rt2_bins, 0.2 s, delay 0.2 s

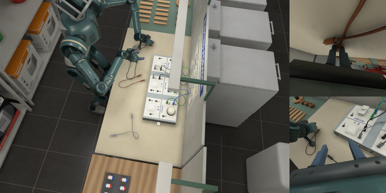R 468 -9 162, 57 56 -60, 70 -71 0, 60. L 525 277 16, 51 48 -71, -70 71 -2, 11. Base. Camera 642 -1106 1572, -5 47 -88, 99 16 3

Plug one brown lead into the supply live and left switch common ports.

0 128 128 128 128 128 128 117 127 127 144 122 135 137 255 128 128 128
